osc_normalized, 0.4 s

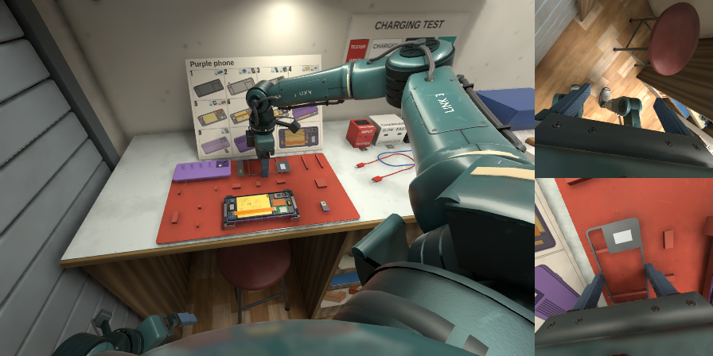R 520 -348 885, 4 -2 -100, -88 47 -4, 73. L 325 54 689, 10 -38 -92, 4 -92 38, 110. Base. Head -37 42. Camera 97 -50 1289, 60 -45 -67, -60 -80 0

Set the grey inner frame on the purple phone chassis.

[-0.005, 0.004, 0.074, 0.000, 0.000, 0.000, -0.28, 0.000, 0.000, 0.000, 0.000, 0.000, 0.000, -1.00, 0.000, 0.000, 0.000, 0.000, 0.000]
